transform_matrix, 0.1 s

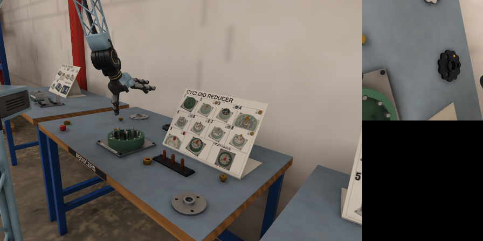R 538 -391 190, 62 -28 -74, 33 -76 56, 152, tips 0 -93 176, 30 124 158, 0 90 178, -30 124 158. Camera -581 -553 432, 95 -8 -29, -7 -100 5
matrix: 0.716 0.329 0.615 0.538 0.586 -0.762 -0.275 -0.391 0.378 0.558 -0.739 0.190; gripper: 0.152; thumb: 0.000 -0.093 0.176; index: 0.030 0.124 0.158; middle: 0.000 0.090 0.178; ring: -0.030 0.124 0.158

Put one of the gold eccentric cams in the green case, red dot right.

matrix: 0.673 0.427 0.603 0.552 0.670 -0.697 -0.254 -0.360 0.312 0.576 -0.756 0.192; thumb: 0.000 -0.092 0.176; index: 0.030 0.125 0.157; ring: -0.030 0.125 0.157
